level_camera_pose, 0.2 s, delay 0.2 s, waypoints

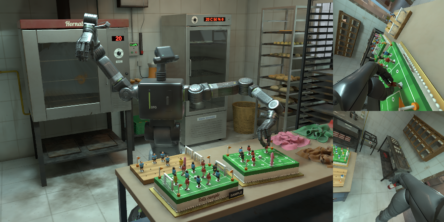R -415 165 1684, 0 100 0, -12 0 -99, 96, tips 15 -12 123, 21 106 124, 4 106 125, -13 107 122, -28 104 102. L 540 639 1614, 12 91 -39, 90 7 43, 10, tips 14 -33 124, 23 -58 126, 6 -59 125, -11 -43 56, -22 -42 51. Base. Camera 756, 0 26 96, 100 1 0
R396541671500600500488500401096t500500500i500500500m500500500r500500500l500500500 L635660653512591461590507543010t500500500i500500500m500500500r500500500l500500500 B500500500

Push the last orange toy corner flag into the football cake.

L635657653512591461590507543030t500509500i500489499m500490500r500502506l501502505
